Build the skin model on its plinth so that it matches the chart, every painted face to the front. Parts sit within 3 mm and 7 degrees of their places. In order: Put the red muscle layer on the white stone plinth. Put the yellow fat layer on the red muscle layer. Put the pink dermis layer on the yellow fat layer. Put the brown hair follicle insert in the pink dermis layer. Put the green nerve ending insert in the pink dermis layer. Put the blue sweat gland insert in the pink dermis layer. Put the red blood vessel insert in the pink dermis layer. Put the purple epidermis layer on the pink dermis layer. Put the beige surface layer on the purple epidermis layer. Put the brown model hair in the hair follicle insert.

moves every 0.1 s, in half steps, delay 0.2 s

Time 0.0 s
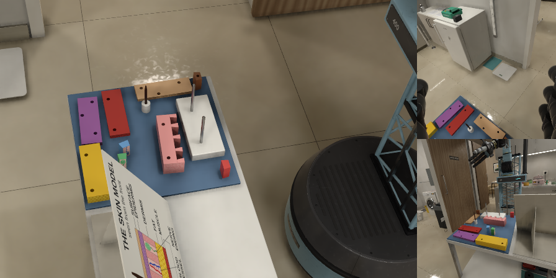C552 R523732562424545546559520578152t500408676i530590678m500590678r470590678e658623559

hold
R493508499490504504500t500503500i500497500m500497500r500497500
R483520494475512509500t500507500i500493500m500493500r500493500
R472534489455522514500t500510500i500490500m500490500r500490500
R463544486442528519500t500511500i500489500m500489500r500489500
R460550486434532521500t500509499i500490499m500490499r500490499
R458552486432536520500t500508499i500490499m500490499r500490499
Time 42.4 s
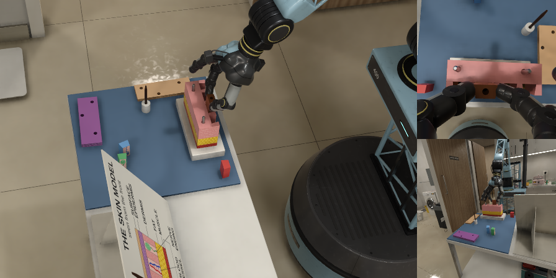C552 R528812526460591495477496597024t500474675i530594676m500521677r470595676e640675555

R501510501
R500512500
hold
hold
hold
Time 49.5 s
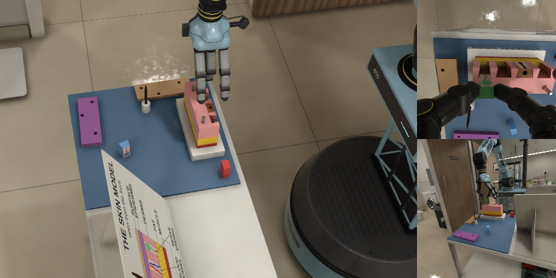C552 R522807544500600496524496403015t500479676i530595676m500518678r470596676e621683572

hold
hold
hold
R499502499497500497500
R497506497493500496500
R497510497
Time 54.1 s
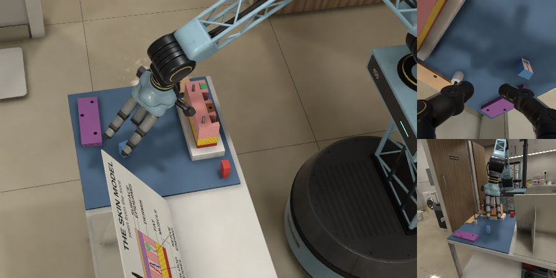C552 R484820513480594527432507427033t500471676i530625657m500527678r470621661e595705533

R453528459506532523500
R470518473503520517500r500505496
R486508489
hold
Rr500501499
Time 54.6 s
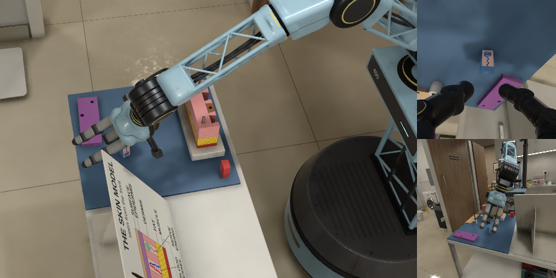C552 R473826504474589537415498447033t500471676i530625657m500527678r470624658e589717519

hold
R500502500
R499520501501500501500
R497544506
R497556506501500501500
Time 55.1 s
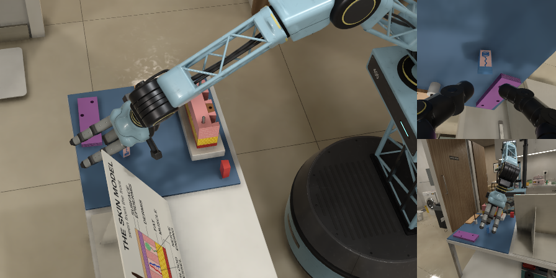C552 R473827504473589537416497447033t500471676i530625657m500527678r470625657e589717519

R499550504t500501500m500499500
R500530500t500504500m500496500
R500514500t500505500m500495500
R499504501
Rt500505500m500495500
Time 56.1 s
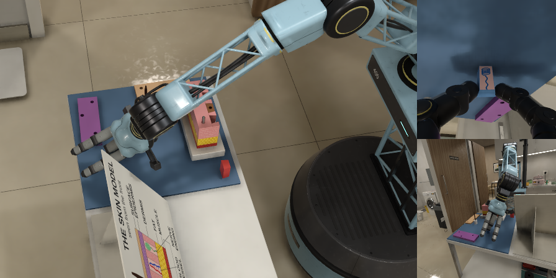C552 R473837505473589537416497447020t500477676i530625657m500521679r470625657e587722517

R504490501500498500500t500509497i500493506m500486495r500493506
R516468504499492499500t500510497i500492506m500486495r500492506
R531444508499482496500i500492506r500492506
R551432514496468493500i500492506r500492506
R565434517494460492500i500492505r500492505
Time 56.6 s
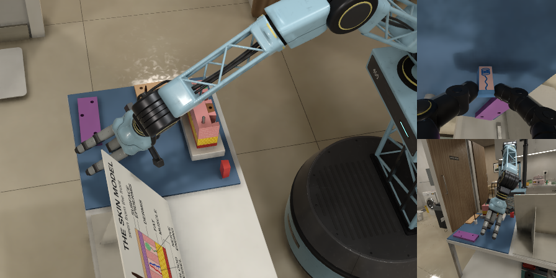C552 R476832505472589535419497442018t500478676i530615665m500519678r470615665e590716519

R576436520494454492500i500492505r500492505
R581438521496450493500i500492505r500492505
R583438521494448494500i500492505r500492505
R585438522494446497500
R588438522496444499500
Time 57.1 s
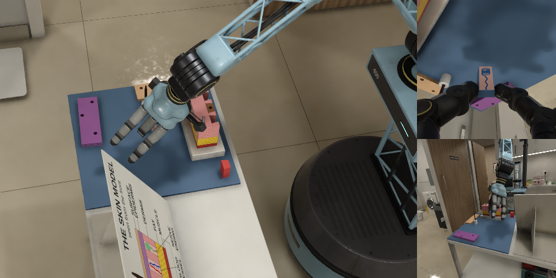C552 R494816509465592519449498414018t500478676i530603673m500519678r470603673e609693537

R591436522497444500500
R588438522499444501500
R583446521499448504500
R579456520500450506500
R575488518500454508500
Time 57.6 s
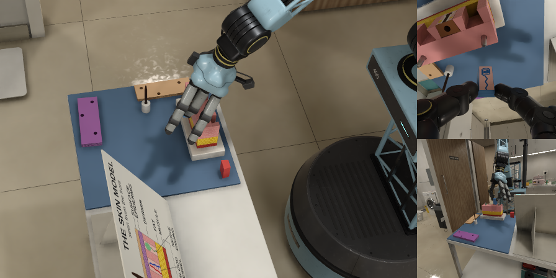C552 R516801514459591498495496400018t500478676i530600675m500519678r470600675e634677555

R569526518500456508500
R548554514500468506500
R523552508
R506536500
R501516499499500499500
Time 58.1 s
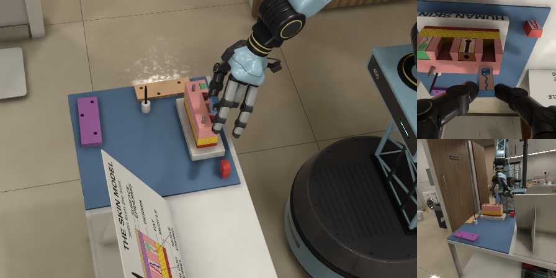C552 R530806518455588486526497403018t500478676i530600675m500519678r470600675e645673562

hold
hold
hold
R499502499
R497504497496500499500
R497506494494500497500
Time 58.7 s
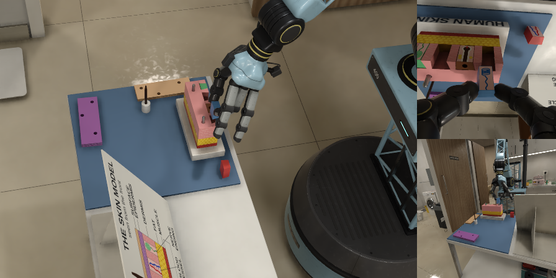C552 R530808517456589485526497403018t500478676i530600675m500519678r470600675e644673562

R499510499494500497500
R500512497
R500514500
R501512499
R501512501
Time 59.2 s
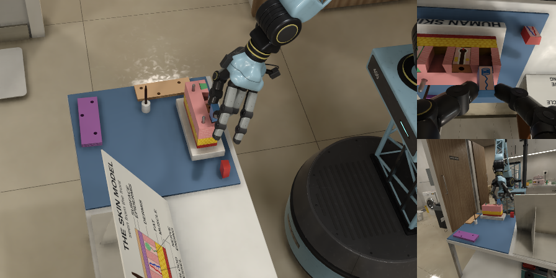C552 R530810517457589482526493404018t500478676i530600675m500519678r470600675e641674563

R500510500499500501500
R500512500
R500512500500500503500
R500512500
R501510499
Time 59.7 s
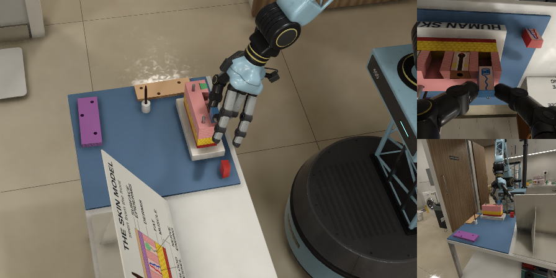C552 R530814517457588482526493404018t500478676i530600675m500519678r470600675e639675563

hold
hold
hold
R500502500t500506498m500491497
Rt500501499m500498499
R500502500t500499500m500501500
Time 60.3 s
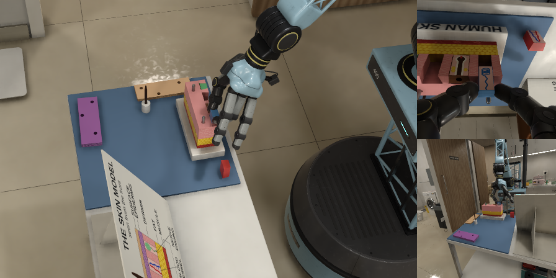C552 R530815516456588482526493404018t500478676i530600675m500519678r470600675e638675562

hold
Rt500499500
Rt500499500m500501500
Rt500497500m500502500
Rt500496500m500503500
Rm500502500
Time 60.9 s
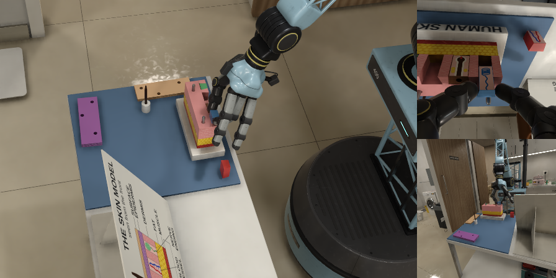C552 R530816516456588482526493404023t500476676i530600675m500522678r470600675e638675562

Rt500497500
hold
R504492490
R513474470503500497500
R522470441504500493500t500496500i500508495m500504500r500508495e518496482
R532482414506500491500t500497500i500514491r500514491e501502479
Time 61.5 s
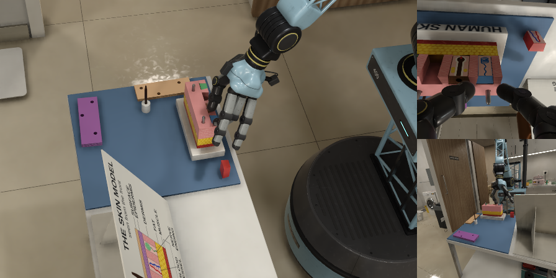C552 R531815515456588482526493404028t500472676i530600675m500524678r470600675e640675561

R534514407507500490500i500518487m500504500r500519487e477510472
R531550415506500491500i500515490
R521572439504500493500i500512491r500512491
R511570469i500508494r500507494
R506548491r500505496
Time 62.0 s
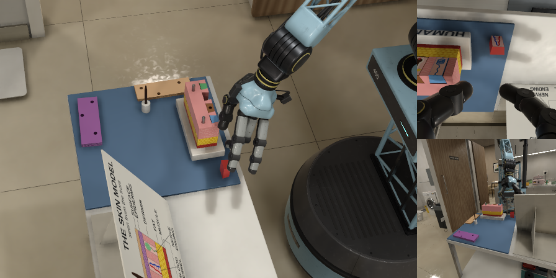C552 R538818495463592487525496403036t500469676i530618662m500528678r470618662e634678553

R504522499i500502498
hold
hold
Ri500502498
R499502501i500503497
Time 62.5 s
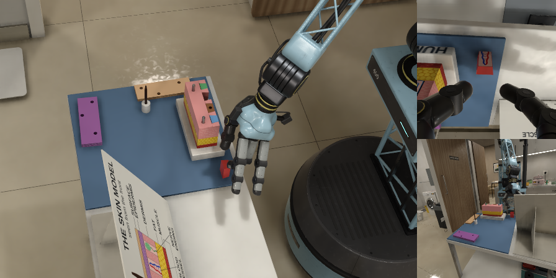C552 R539826493464592487525496403036t500469676i530623659m500528678r470625657e630679550

R499522501
R497546500
R497558500
R500548500t500501500i500502498m500498500
R501528501t500504500m500495500
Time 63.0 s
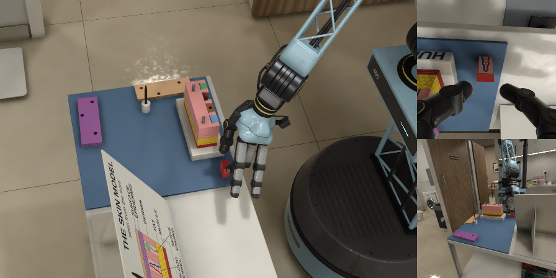C552 R539833493464592487525496403036t500469676i530622659m500528678r470625657e625682546

R501512501m500495500
Rt500504500i500503497m500495500
Rt500504500m500495500
R500500500t500504501m500495500
Rt500504501m500494500
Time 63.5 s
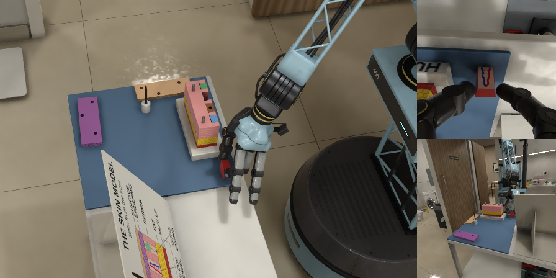C552 R539837493464592487525496403026t500473675i530621660m500522678r470625657e624683543

Rt500501499m500496498
Rt500505497i500501499m500491496r500497502
Rt500508496i500497503m500486494r500493506
R500488500t500509497i500493505r500493506
R500466500t500509497i500492506m500486495r500492506
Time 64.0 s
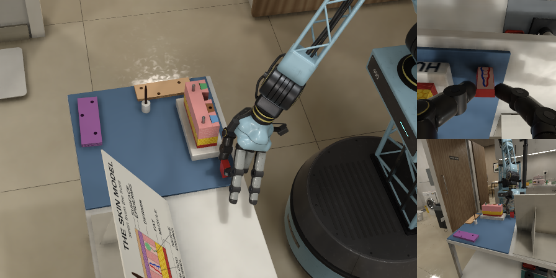C552 R539837493464592487525496403022t500475675i530619662m500520678r470621660e624683543

R500438500i500492505r500492506
R501412501i500492505r500492506
R500398503i500492505r500492505
R497394508500500500500i500492505r500492505
R492402523i500492505r500493504
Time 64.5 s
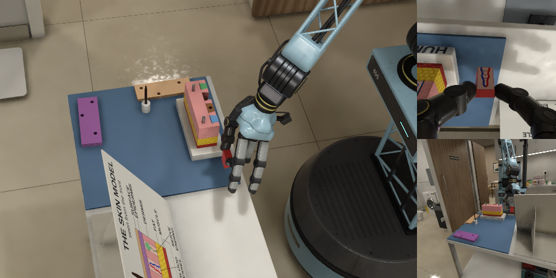C552 R539821493463592487525496403021t500475675i530607670m500519678r470610669e633678552

R483418548500500500500i500494503r500493504
R473440575
R468470592r500495503
R466494599i500497501r500496502
R465506603
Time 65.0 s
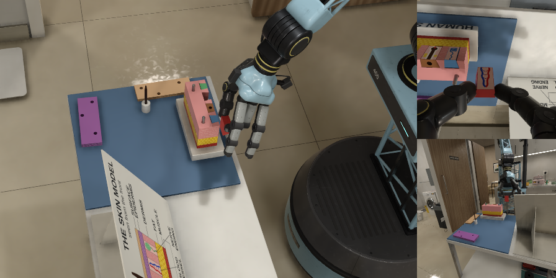C552 R535803507463592487526496403021t500475675i530599675m500519678r470600674e644674561

R466512602i500497501
R468514595
R472518579i500498501r500499500e484504516
R480518557e484504507
R490516533
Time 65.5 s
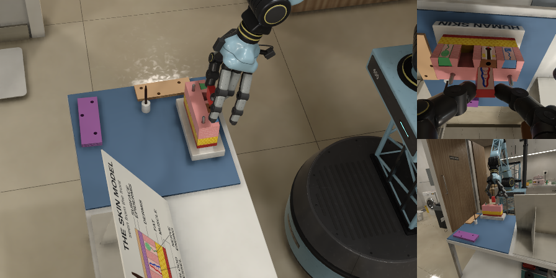C552 R527806531463592486526496403021t500475675i530595676m500519678r470597676e642674568

R496508516r500498501
hold
hold
hold
hold
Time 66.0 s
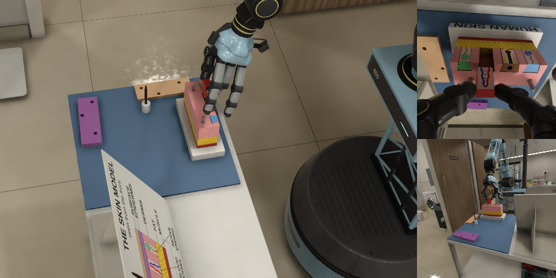C552 R525808535463592487525496403021t500475675i530594677m500519678r470595676e640675568

R501504499
R503508497
R503512497
R501512501
R501512501
R500512500
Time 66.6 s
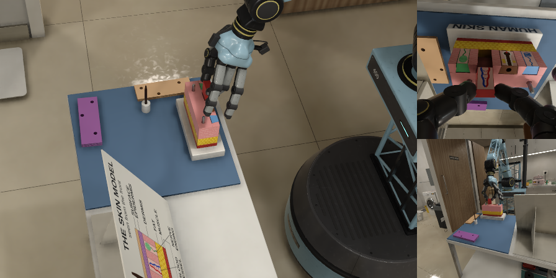C552 R526810535463592487525496403021t500475675i530594677m500519678r470595677e639675568

R500512500
R500512500
R500512500
R500510500499498501500
R500510500
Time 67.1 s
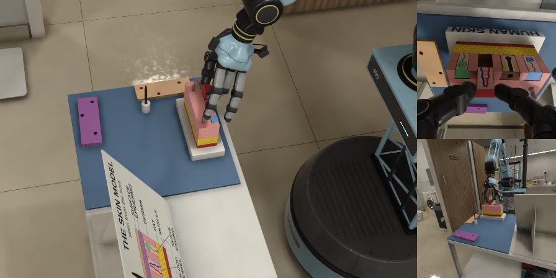C552 R526813535463592487525496403021t500475675i530594677m500519678r470595677e637676568

R501510501499500501500
hold
R500504500
hold
hold
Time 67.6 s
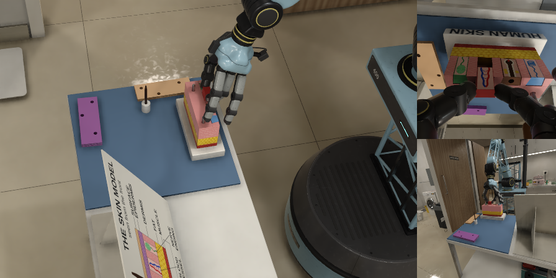C552 R526815535463592486526496403021t500475675i530594677m500519678r470595677e636676569

Rt500509497m500487496
Rt500505499m500493498
R500502500t500501500m500499500
Rt500499500m500500499
Rm500501500
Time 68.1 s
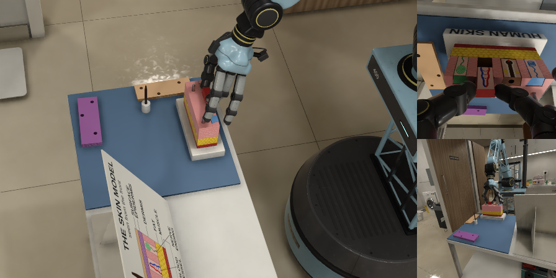C552 R526815535463592486526496403022t500475675i530594677m500520678r470595677e636676569

Rt500499500
Rt500499500m500501500
Rt500495500m500504500
Rm500505499
Rm500503500
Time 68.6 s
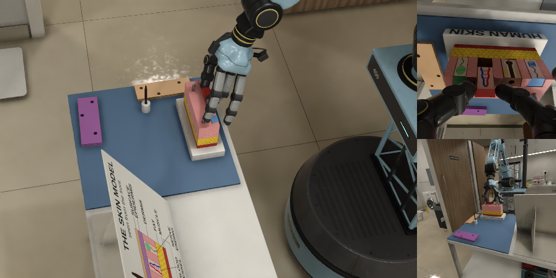C552 R526816535463592486526496403027t500472676i530594677m500522678r470595677e636676569

Rm500501500
hold
R500498500i500506497m500502500r500506497
R496482499t500499500i500517491m500503500r500517491
R490464499i500517491r500519489
R479446496i500516490r500516490
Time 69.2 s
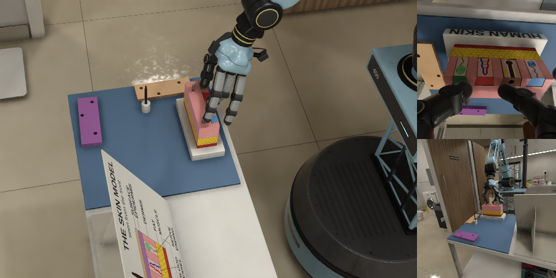C552 R525815535463592486526496403035t500469676i530600674m500527678r470600674e636676569

R470440493t500501500i500515489m500501500r500513490
R469450492t500501500i500513490r500511491
R476466493r500509493
R484484496i500504496
R493494499
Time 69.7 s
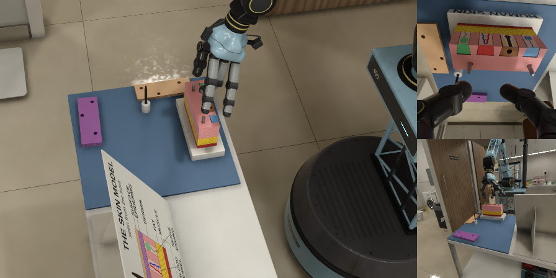C552 R519802533463592486526496403037t500469676i530623658m500529678r470622659e639675568

Ri500501499
Ri500505496
Ri500505496
R487500499504492501500
R460500497511478506500
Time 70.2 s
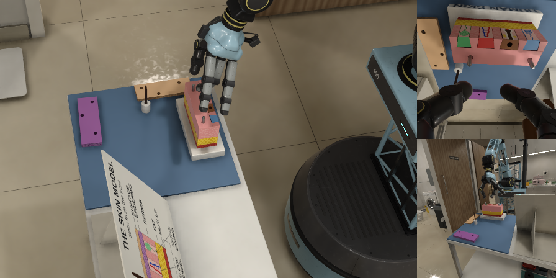C552 R518802533463592486526496403036t500469676i530624657m500529678r470625657e638675568

R426500495518460510500
R398500495527444513500
R383500496533436515500
R377502493534434517500
R378502492534434517500
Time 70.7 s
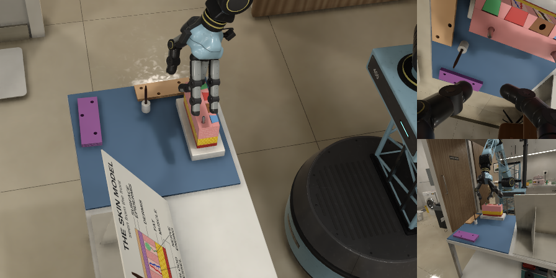C552 R499802532461591488559515421036t500469676i530623658m500529678r470625657e623682572

R377500493534434517500
R377500493535434515500
R378502495537436517500
R383514493535438515500
R390536492534442514500
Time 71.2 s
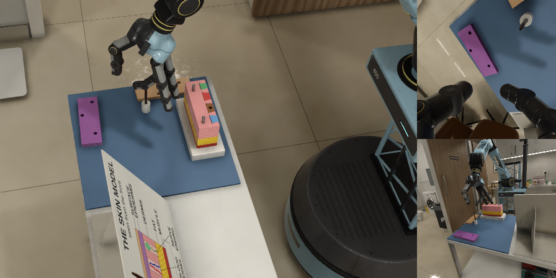C552 R468802531456589491588541475036t500469676i530623658m500529678r470625657e599697576

R408562493528452511500
R438588495518468510500
R469590497510482507500
R489576500
R499548499
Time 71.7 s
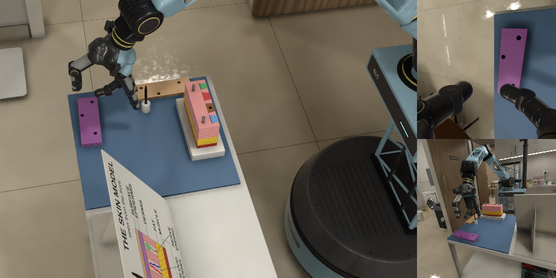C552 R448818530453588493586548517036t500469676i530623658m500529678r470624657e581715576

R501522499
hold
hold
hold
R500512500503500486500
R497524500506500469500
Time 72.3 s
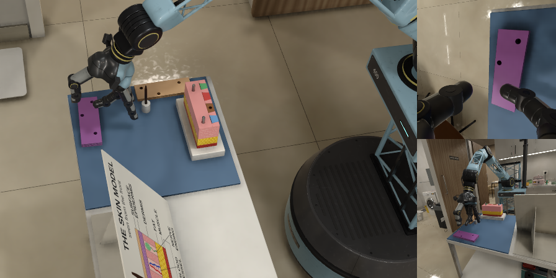C552 R448825530452587493586549517036t500469676i530623658m500529678r470624657e579717576

R493532501507502459500
R494532500507502459500
R496530499506500460500
R496534499504500462500
R494538500506500466500
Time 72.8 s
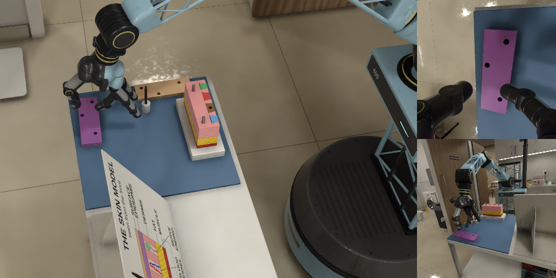C552 R448831530477597497596523518036t500469676i530623658m500529678r470624657e566736571

R497542500504500470500
R500540497504500482500
R500534500503500492500t500501500m500499500
R501516501t500504500m500496500
R500508500
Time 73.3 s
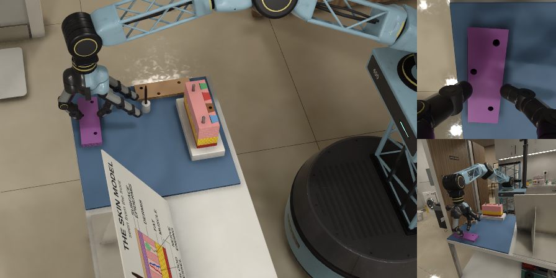C552 R448840530501600500598499519036t500469676i530623658m500529678r470624657e557758561

R501506499t500504500m500496500
Rt500504500m500495500
Rt500504500m500500501
Rt500504500
Rt500502500i500501499m500495499
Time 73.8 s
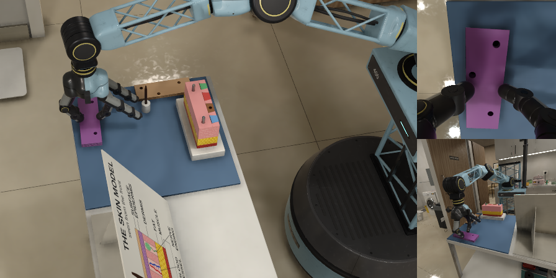C552 R448841531501600501598499519030t500473676i530623658m500525678r470624657e557758561

Rt500508497i500498501m500485495r500497503
Rt500515495i500494505m500476491r500493506
Rt500517494i500492507m500473489r500493506
Ri500493505r500492506
R500496500i500494504r500492506
R501468499i500495503r500492506
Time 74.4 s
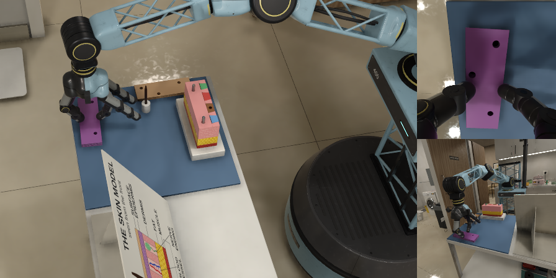C552 R448841530501600501598499519029t500473676i530615665m500525678r470618663e557758561

R504432499500506500500i500493504r500492505
R513400499500516500500i500492505r500492505
R528396500500532500500i500492504
R545412500500552500500i500493504r500493504
R559432500500568500500
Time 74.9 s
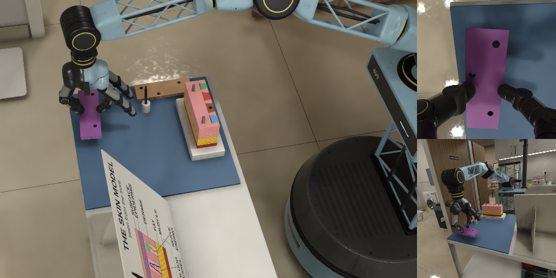C552 R449827530501600501599499511029t500473676i530604672m500525678r470606671e561749561

R564456498500576500500i500495502r500495503
R565472500500578500500
R565476500500576500500
R565476500499576499500i500498501r500499500
R564476498499576499500
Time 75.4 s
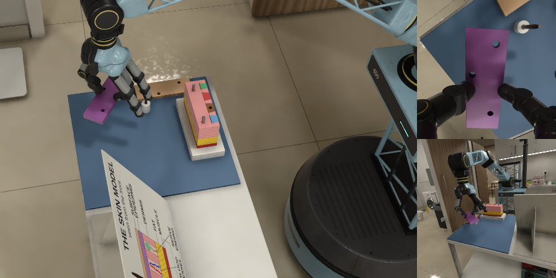C552 R464814530500600500588500452029t500473676i530596676m500525678r470600675e574724566

R565476500500578497500
R565476497501578499500r500498501
R565476497500576500500
R564476498500576500500r500497501
R564476501499576499500
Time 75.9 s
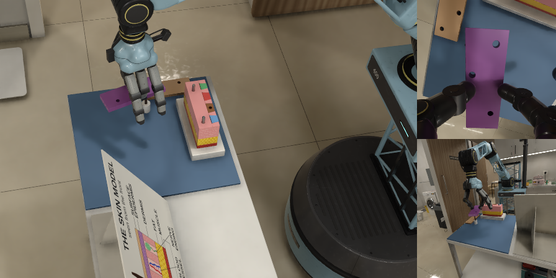C552 R480809529500600500537500407029t500473676i530595676m500525678r470598675e588707564

R565478500499576499500
R565478497499576499500r500499500
R565476497500576500500
R564476498500576500500
R565476500499578499500
